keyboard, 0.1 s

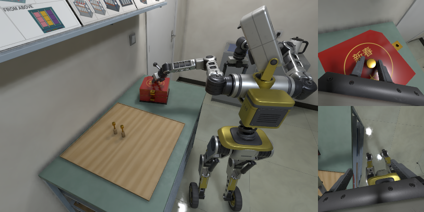R 488 511 972, 0 100 0, 100 0 -6, 110. L -18 673 1174, -39 76 52, 80 0 60, 36. Base. Camera 1664, 1 62 78, 100 -2 0

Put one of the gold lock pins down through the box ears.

L> r7
